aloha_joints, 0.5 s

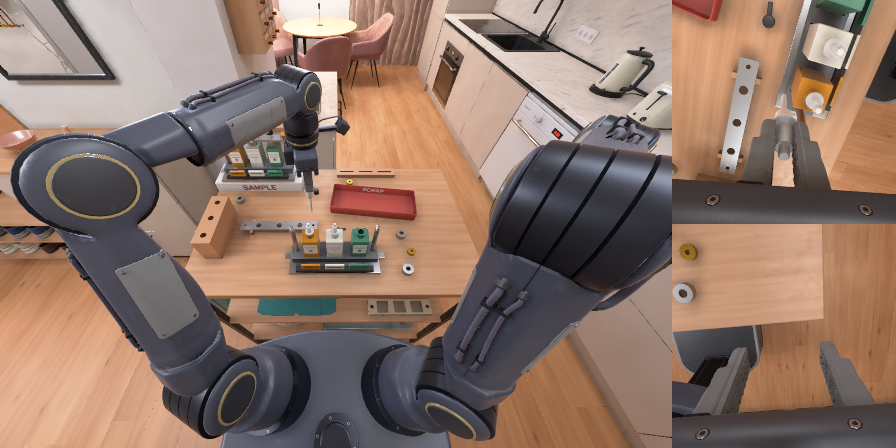R joints -53 28 -105 94 15 78 -51, 351 -420 260, 0 0 -100, 0 -100 0, 56. L joints -19 30 15 75 -25 88 136, 476 69 287, 0 0 -100, -98 -18 0, 13. Torso joints 577. Base. Head 0 53. Camera 47 -1 683, 61 0 -80, 0 -100 0
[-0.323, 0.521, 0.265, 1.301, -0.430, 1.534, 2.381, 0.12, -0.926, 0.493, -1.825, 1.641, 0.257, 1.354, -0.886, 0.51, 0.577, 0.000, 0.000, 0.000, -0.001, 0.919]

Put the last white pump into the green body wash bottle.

[-0.531, 0.676, 0.337, 1.256, -0.445, 1.515, 2.349, 0.07, -0.925, 0.493, -1.824, 1.641, 0.257, 1.354, -0.886, 0.51, 0.577, 0.000, 0.000, 0.000, 0.002, 0.918]
